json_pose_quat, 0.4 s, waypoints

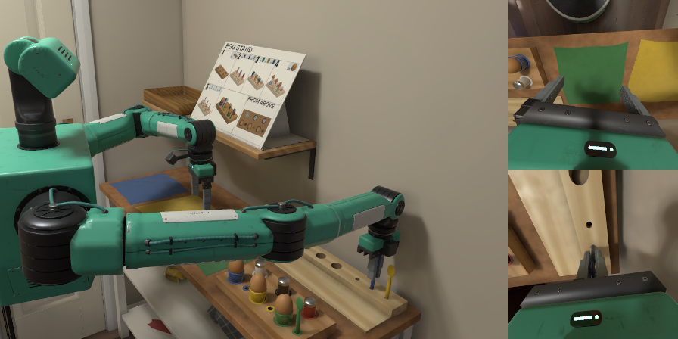R 821 -187 74, -1 0 -100, 97 23 -1, 9. L 460 200 178, 0 0 -100, 0 100 0, 110. Base. Camera 116 -977 741, 38 86 -35, 92 -39 3
{"right": {"position": [0.821, -0.187, 0.074], "rotation": [0.004, -0.620, -0.785, 0.002], "gripper": 0.009}, "left": {"position": [0.460, 0.200, 0.178], "rotation": [0.001, 0.000, -1.000, 0.000], "gripper": 0.110}, "base": [0.000, 0.000, 0.000]}

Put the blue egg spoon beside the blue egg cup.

{"right": {"position": [0.821, -0.187, 0.085], "rotation": [0.002, -0.620, -0.785, -0.001], "gripper": 0.006}, "left": {"position": [0.460, 0.199, 0.178]}}
